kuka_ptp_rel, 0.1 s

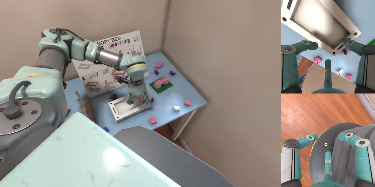R joints -9 14 -50 30 -142 49 94, -93 -237 426, -54 12 -84, 23 97 -1, 60, tips 0 -38 147, 33 19 147, -33 19 147. L joints 74 56 -99 118 -136 88 81, 400 274 869, 1 0 -100, 75 67 1, 65, tips 0 48 147, 31 -18 138, -32 -19 140. Torso joints 434. Base. Head 34 54. Camera 83 42 1460, 49 33 -81, 56 -83 0

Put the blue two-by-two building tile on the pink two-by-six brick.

R: GRIP(60.2)
L: PTP_REL {A1 -0.17, A2 0.12, A3 0.08, A4 -0.16, A5 0.37, A6 -0.41, A7 -0.51}
L: GRIP(52.6)
L: SET_thumb({thumb_x 0.0, thumb_y -3.8, thumb_z -4.0})
L: SET_index({index_x -3.6, index_y 2.0, index_z -3.2})
L: SET_middle({middle_x -2.5, middle_y -2.0, middle_z 2.1})
